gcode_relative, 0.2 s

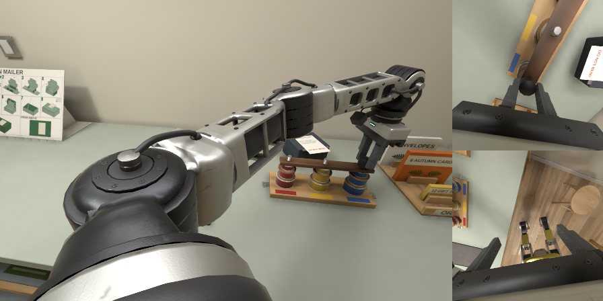R 398 14 380, 0 0 -100, 0 -100 0, 110. L 594 372 126, 0 0 -100, 31 95 0, 31. Base. Head 69 33. Camera 73 83 451, 31 78 -54, 93 -36 0

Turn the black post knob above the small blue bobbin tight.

T2 G91 G1 X0.0 Y-0.6 Z-0.1 A0.0 B0.0 C-11.5 S22.2
